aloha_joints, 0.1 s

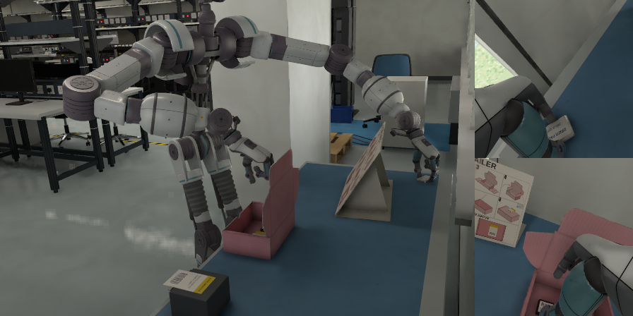R joints 69 69 -83 124 43 -44 58, 552 -212 178, -5 20 -98, 97 26 0, 34, tips 21 20 153, 21 96 154, 9 54 93. L joints 82 56 -110 60 111 -17 -17, 770 560 21, 0 0 -100, -99 17 0, 19, tips 22 -32 153, 22 -89 155, 9 -54 84. Torso joints 547. Base. Camera 1564 -1210 714, -72 63 -30, 67 74 -6
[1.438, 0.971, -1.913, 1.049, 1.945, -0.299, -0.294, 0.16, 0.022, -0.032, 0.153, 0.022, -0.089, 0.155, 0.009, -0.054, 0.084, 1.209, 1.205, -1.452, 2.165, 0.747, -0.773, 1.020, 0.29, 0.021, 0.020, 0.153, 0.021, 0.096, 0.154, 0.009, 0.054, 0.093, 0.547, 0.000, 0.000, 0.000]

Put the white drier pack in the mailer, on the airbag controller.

[1.440, 0.969, -1.917, 1.046, 1.944, -0.306, -0.292, 0.04, 0.022, -0.044, 0.150, 0.024, -0.076, 0.153, 0.009, -0.054, 0.081, 1.210, 1.204, -1.452, 2.165, 0.747, -0.774, 1.019, 0.29, 0.021, 0.020, 0.153, 0.021, 0.096, 0.154, 0.009, 0.054, 0.093, 0.547, 0.000, 0.000, 0.000]
